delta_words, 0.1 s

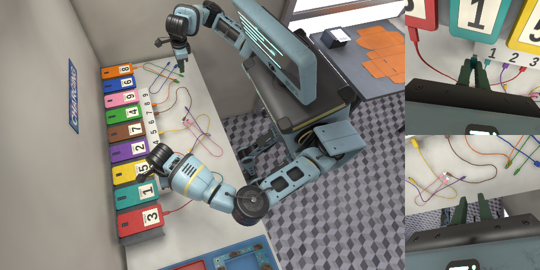R -98 761 834, 0 100 -1, -28 1 96, 23. L -135 891 337, 0 100 -2, -26 2 96, 11. Base. Camera 1857, 0 85 53, 100 0 0

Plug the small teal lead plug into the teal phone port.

R right 0 L left 10 down 4 near 5 tipaway 0 close 11 B500500500
